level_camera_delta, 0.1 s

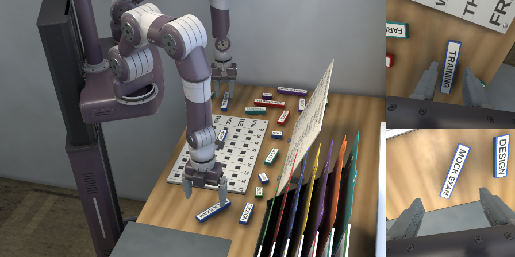R -44 1027 1072, -1 100 0, 93 1 -37, 94. L 38 1059 1669, 0 100 0, -98 0 18, 42. Base. Camera 1106, -5 59 81, 100 8 0

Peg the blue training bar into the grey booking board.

R500500500 L503503512500499500500
